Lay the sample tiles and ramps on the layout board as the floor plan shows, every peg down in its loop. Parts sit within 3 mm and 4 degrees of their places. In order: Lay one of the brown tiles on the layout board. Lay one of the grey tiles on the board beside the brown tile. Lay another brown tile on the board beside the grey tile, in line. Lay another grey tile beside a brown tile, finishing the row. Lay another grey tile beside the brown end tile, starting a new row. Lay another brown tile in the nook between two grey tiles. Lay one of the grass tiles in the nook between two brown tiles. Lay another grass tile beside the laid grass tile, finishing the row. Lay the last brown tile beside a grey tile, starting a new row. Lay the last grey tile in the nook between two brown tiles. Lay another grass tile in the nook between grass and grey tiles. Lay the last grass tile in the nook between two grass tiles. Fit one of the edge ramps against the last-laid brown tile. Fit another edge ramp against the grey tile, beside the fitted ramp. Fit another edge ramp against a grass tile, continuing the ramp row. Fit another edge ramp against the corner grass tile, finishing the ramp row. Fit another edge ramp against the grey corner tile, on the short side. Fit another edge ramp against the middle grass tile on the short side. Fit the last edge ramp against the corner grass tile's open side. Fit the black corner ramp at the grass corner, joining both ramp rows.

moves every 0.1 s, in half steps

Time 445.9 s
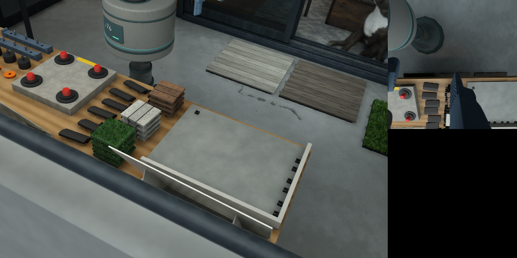C543 R512657573500600499570499429090e463543637

R500498502
R498504498
R496512489
R493530472498496498500
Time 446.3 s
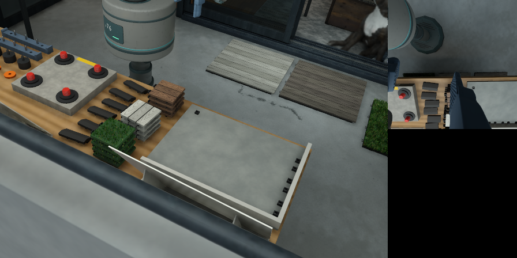C543 R512659571500600500570499429090e464544636

R489550453496490497476
R484566436496486497500
R484572427495484495500
R484574425493482493500
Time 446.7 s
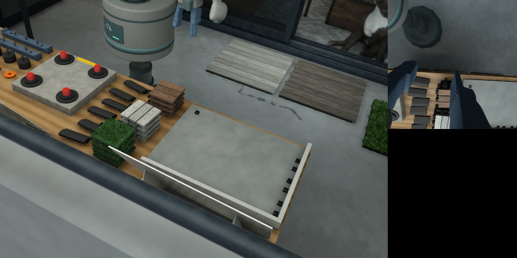C543 R509673557504600498577496437066e468549623

R482576427493480493500
R482576425495482493500
R484576425495482495500
R486574428493482494500
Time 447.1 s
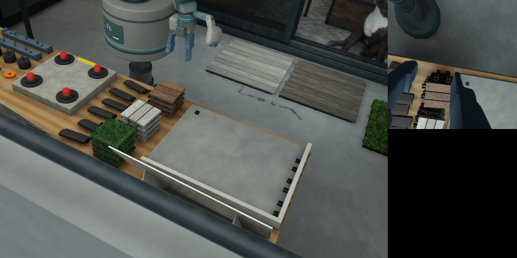C543 R506688542508600496584491447066e471558607

R486570436493484494500
R489556453495490495500
R493540476
R498520491498498500500
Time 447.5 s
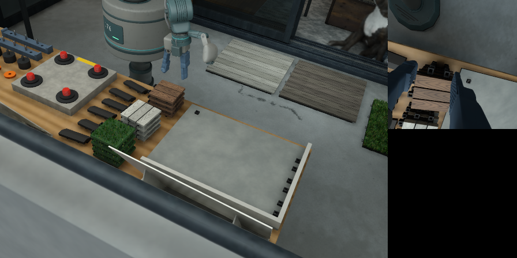C543 R503701532511599495588488454066e472567596

hold
hold
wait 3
R501496504
R501494506
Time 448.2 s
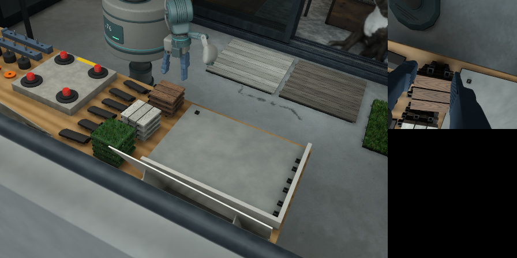C543 R503701531511599494588488454066e472568595

hold
hold
hold
R502508500
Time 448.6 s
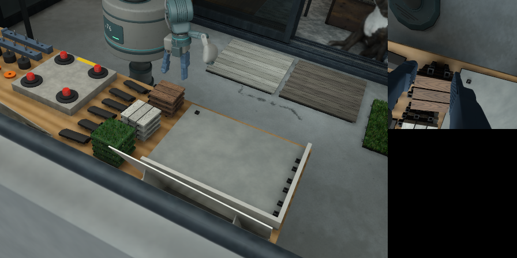C543 R503701532511599494588488454066e472568595

R502520500
R502536498
R502544498
R500538500
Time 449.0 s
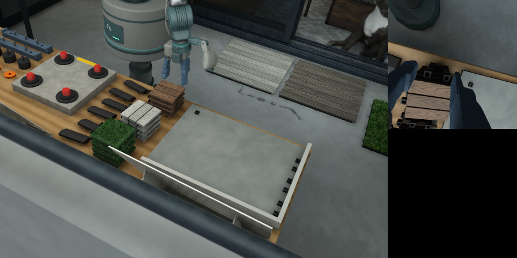C543 R504708531511599495588488454066e474572591

R498524502
R495510503
R495506503
hold
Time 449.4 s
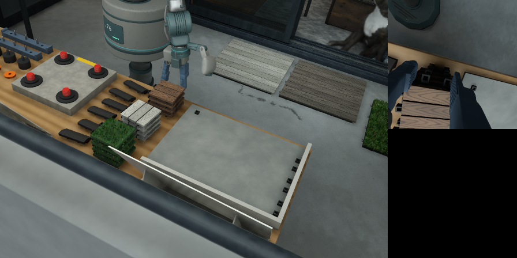C543 R503712531511599494588488454066e474574589

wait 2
R500496502500500500460
R502498502500500500460
R502498502500500500460
hold
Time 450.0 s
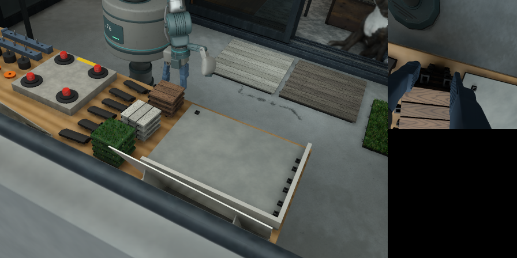C543 R503712531511599495588488454056e474575589

R500496502498500500460
R500496502498500500490
R499496504500500500490
R499496504500500500490
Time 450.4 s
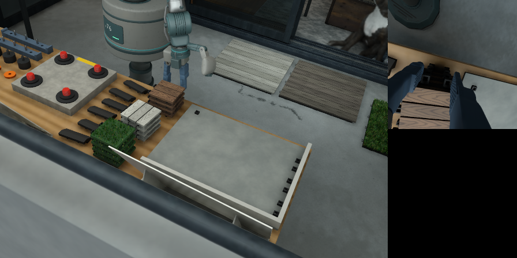C543 R503712531511599494588488454056e474574589

hold
hold
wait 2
R500482502
R496468497
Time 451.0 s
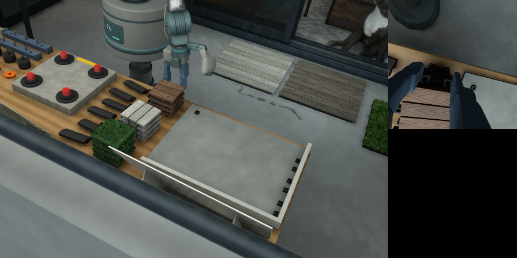C543 R503710531511599494588487454056e474574590

R477452481
R457446461
R437454440500502500500
R425470428
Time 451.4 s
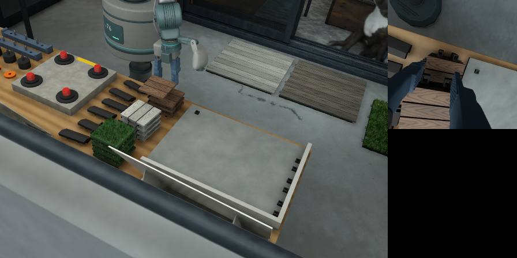C543 R493701521512599494588487454056e468571590

R423482427
R429488435
R448490453
R467492471
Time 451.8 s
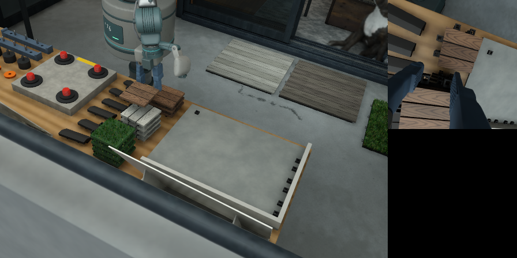C543 R480700508512599495588487453056e460575584

R484494489
hold
hold
hold
hold
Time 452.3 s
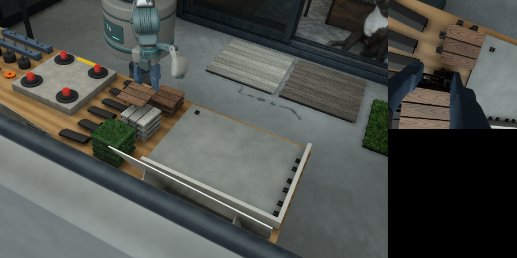C543 R479699507511599494588487453056e459576584

B499504500
B496510500
B493518500
B490525500
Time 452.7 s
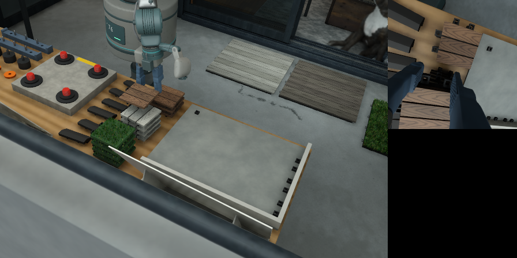C543 R482699506511599494588487453056e463576582

B487533500
B485540500
B482546499
B480551499
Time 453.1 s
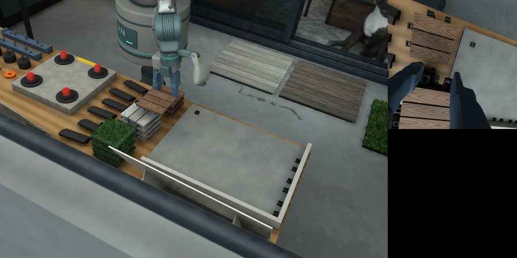C543 R498699499511599494588487453056e478576575

R500496502 B478556500
B477560500
B476564500
B475566499
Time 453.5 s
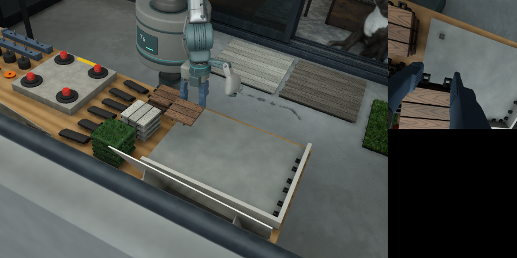C543 R522699488511599494588487453056e503576564

B474568499
B473569500
B473569500
B473568499
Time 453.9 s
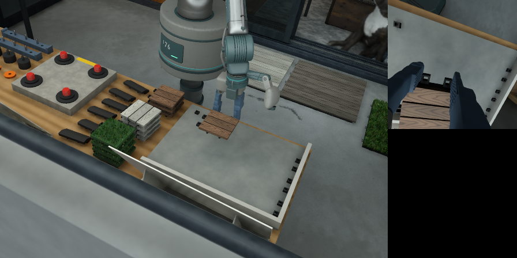C543 R550699475511599494587487453056e530576551

B474566499
B476564500
B477560500
B478556500
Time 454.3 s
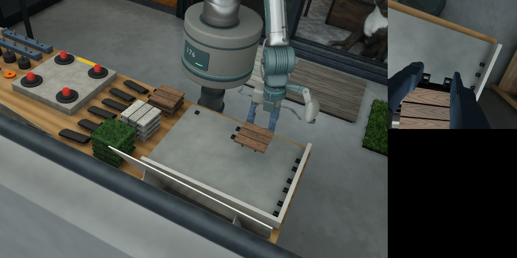C543 R576699463511599494587488453056e557576540

B480551499
B483546499
B485540500
B487533500
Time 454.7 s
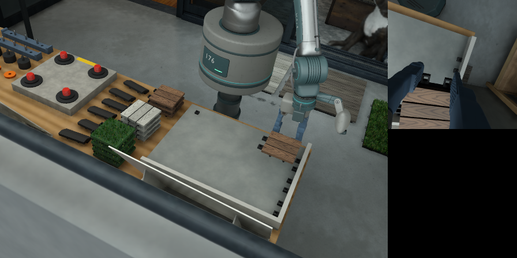C543 R595699454511599494587488453056e576576531

B490525500
B493518500
B496510500
hold
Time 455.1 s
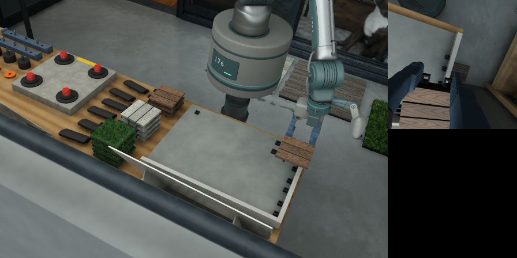C543 R603699451511599494587488453056e584576527

hold
hold
hold
R493502494
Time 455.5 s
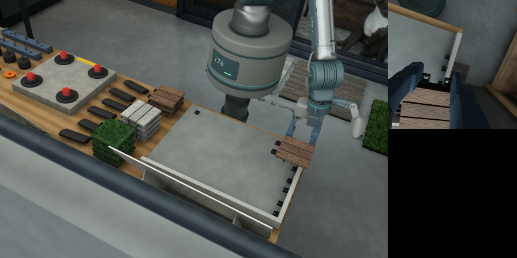C543 R603699451511599494587487453056e584576527

R483508484
R464520466
R451532449
R439540437
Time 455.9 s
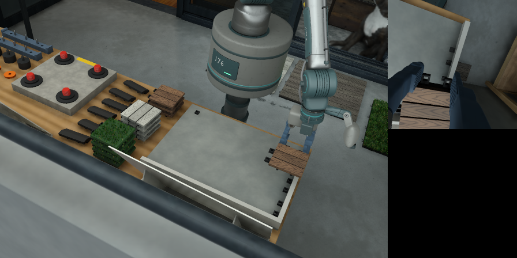C543 R596704444511599495587488453056e580582522

R436542434
R439540439
R448536447
R464530464
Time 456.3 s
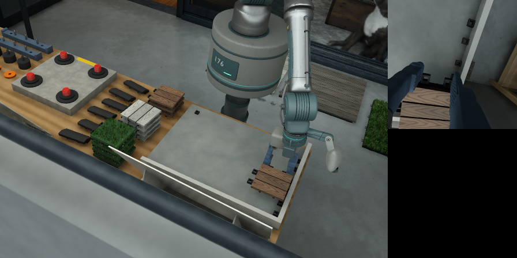C543 R583713430511599495587488453056e574597513

R481524482
R493512496
hold
hold
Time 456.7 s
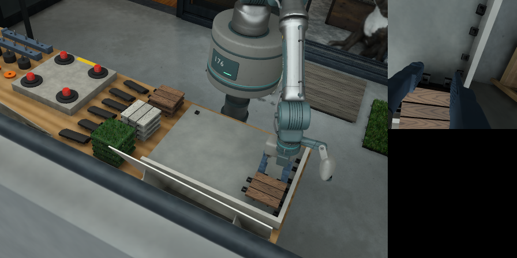C543 R581717428511599494587487453056e572601511

hold
R506508493502502500500
R509522487504502499500
R507528487505502497500
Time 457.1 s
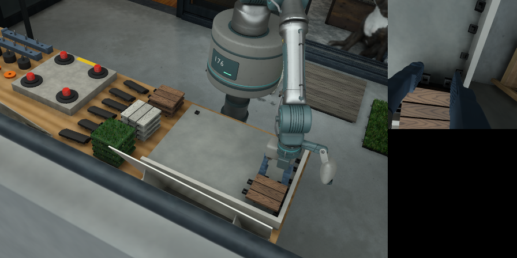C543 R582719426511599496587488452056e573605509

R504522493
R500512498
R502508502500500500510
hold
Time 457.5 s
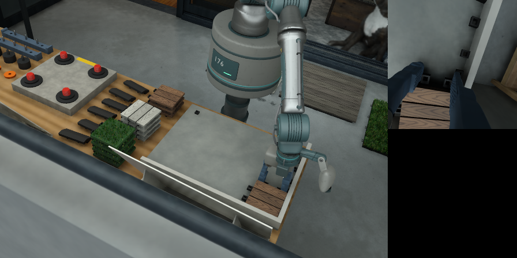C543 R582723424513599497586488451056e573610508

hold
hold
hold
hold
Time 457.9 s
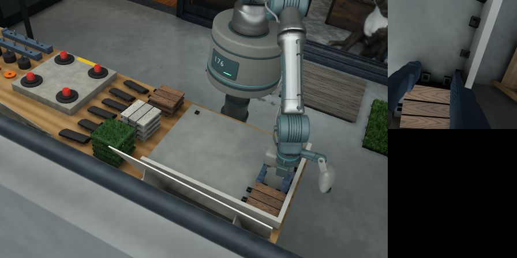C543 R582724424513599497586488451060e573611507

hold
hold
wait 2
R503486505
R504470509
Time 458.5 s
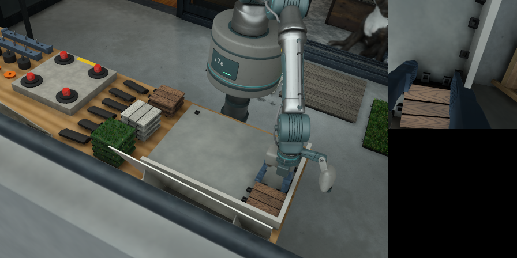C543 R583722425513599498586488451066e573610508

R493444515
R475428523
R447432540500502500500
R427448557
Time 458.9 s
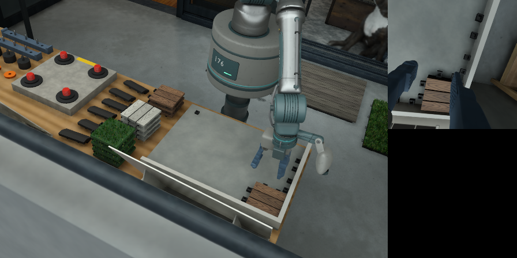C543 R575710431513599497586488451066e570598512

R414464564500502502500
R411474568
R410482570502502502500
R409486569
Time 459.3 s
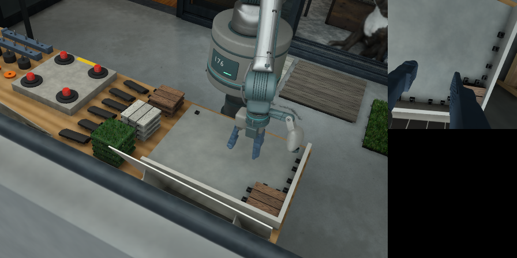C543 R557705445512599496585488449066e561584520

R409488567502502502500
R409488569502502502500
R410488570502502502500
R410490570502502502500
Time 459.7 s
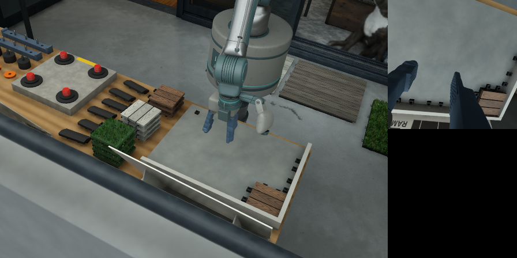C543 R538704459511599496585489448066e551577528

R409490569499502504500
R409488569499502504500
R410488570
R411488568502504502500
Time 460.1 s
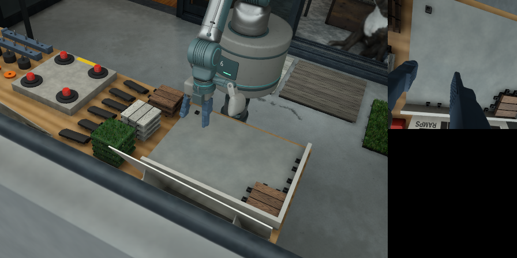C543 R519702473509599495584490447066e541571536

R409490567
R409488567502502502500
R409490569502502502500
R411490568
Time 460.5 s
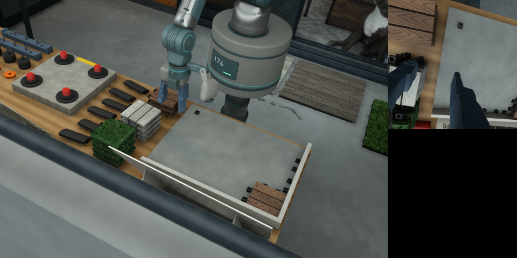C543 R500700487508600496583491445066e532568544

R416490565500502502500
R425492558
R449500543
R471508525502500502500
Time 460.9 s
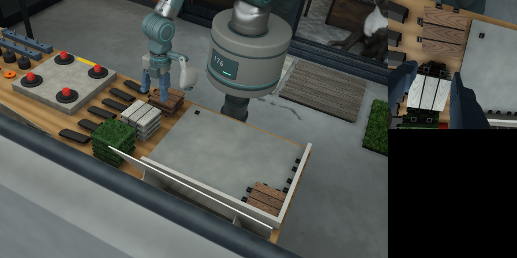C543 R486700498508600495583491445066e524568550

R490508510
hold
hold
hold
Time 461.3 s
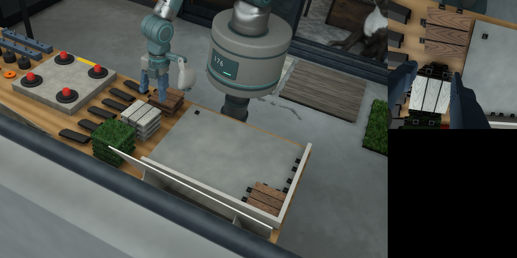C543 R485701498507600496583492445066e523568550

hold
hold
R502498500
R502498498
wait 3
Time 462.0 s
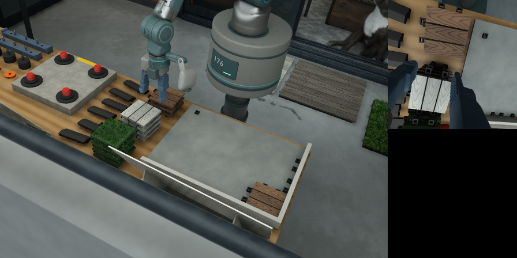C543 R485701498507600496583492445066e524568550

R500508502
R498520502
R497536504
R497546504
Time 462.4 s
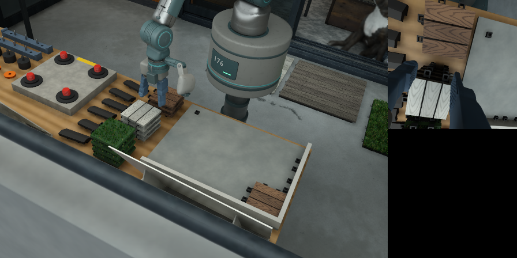C543 R485707498507600496583492445066e522571548

R497540504
R498526502
R498512502
R500506502
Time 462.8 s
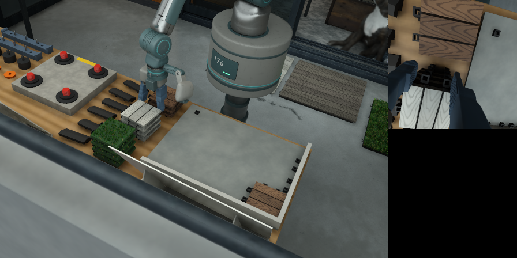C543 R484712498507600496583492445066e519575546

R500502502
hold
hold
R500496502500502500460
R500498502500502500460
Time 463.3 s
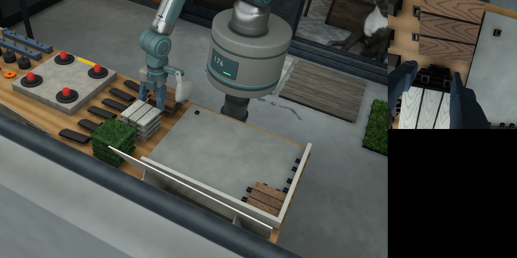C543 R484713498507600496583492445066e519575546

R502498502500500500460
hold
R502496500500500500460
R500496500500500502490
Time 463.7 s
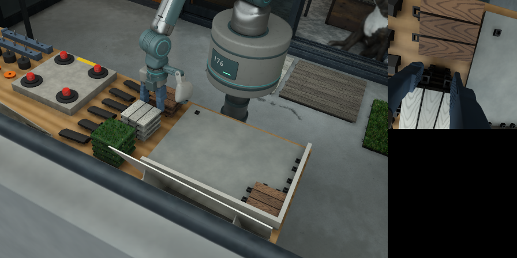C543 R484713498507600496583492444056e519575546

R500498502500500502490
R502496502500500500490
hold
hold
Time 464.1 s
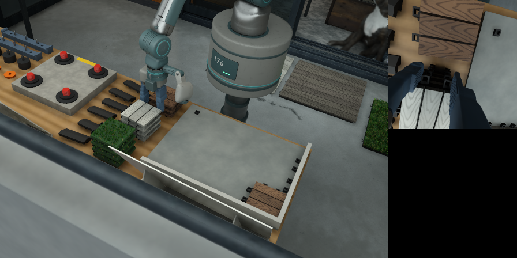C543 R484713498507600496583492444056e519575546

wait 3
R500486502
R504476499
R521470486
R540474471
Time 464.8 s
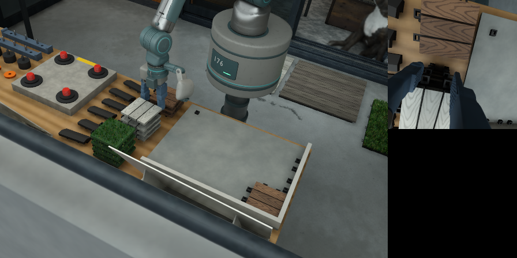C543 R485709497507600496583492444056e521573546

R562482453500498502500
R579490440
R588496436498498500500
R589496434498496498500
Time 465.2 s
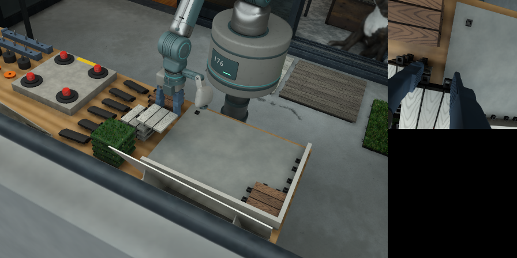C543 R500707485506600496583493445056e530572541

R588496436
R587496434498498500500
R587498434498496500500
R587496434
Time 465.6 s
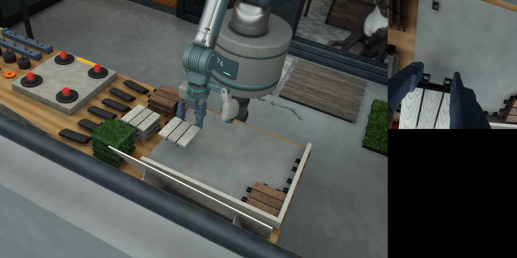C543 R519707470507600497585492447056e540575533

R588498436
R586496436498498500500
R586496438498496500500
R586496436498496498500
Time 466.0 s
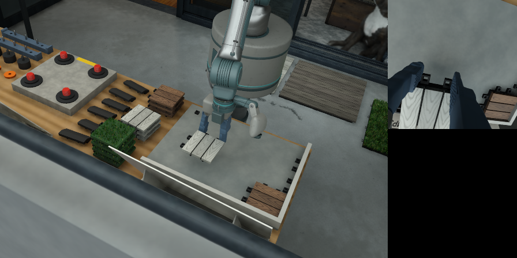C543 R537707456507600497586492449056e550579526

R586502436498496498500
R584510437
R576524446498498500500
R562536457
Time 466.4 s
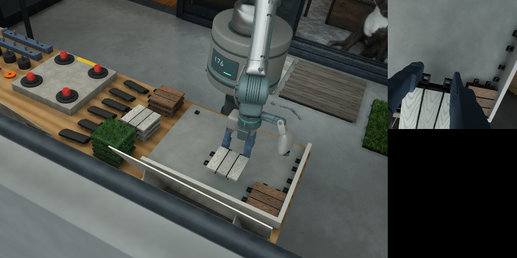C543 R554710443508600498587492451056e559588518

R535538477496498499500
R514530491
R502514500
hold
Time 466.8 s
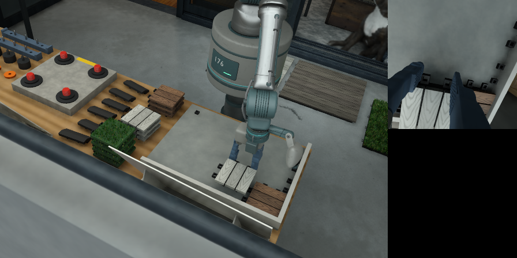C543 R559717439509600496587491452056e562593515

hold
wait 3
R497496504
hold
hold
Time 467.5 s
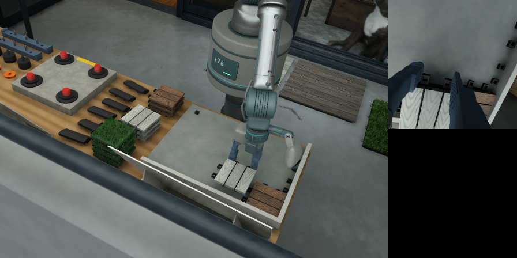C543 R559717439508600496587491452056e561593515

R499494504
hold
hold
R502504498
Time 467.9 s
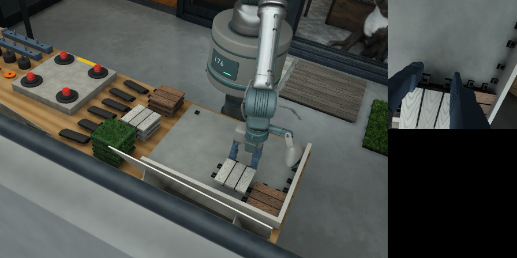C543 R559717439508600496587491452056e561593515

R504514493
R504524489
R504528489500502502500
R503524495
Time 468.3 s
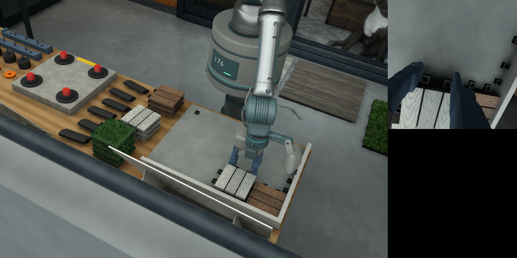C543 R560722437508600497587491451056e562598512

R502514500
R500506502
R500504502500500500510
R500502502
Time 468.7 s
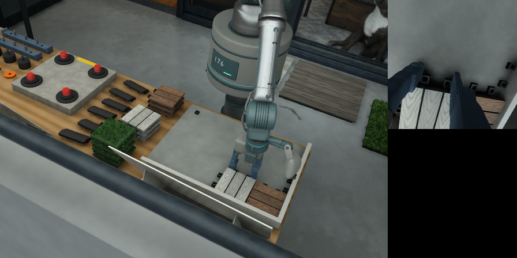C543 R560725436508600497587492451056e562601511

hold
hold
hold
hold
R503484507
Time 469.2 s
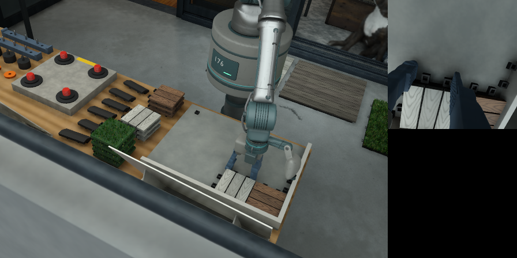C543 R560725436508600497587492451066e562601511

R504468511
R498446520
R485436532
R466438556
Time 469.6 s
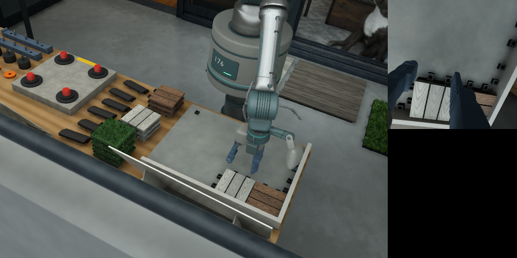C543 R559716440508600496587492451066e562592515

R453452580
R447468593500498500500
R444478597
R443486599
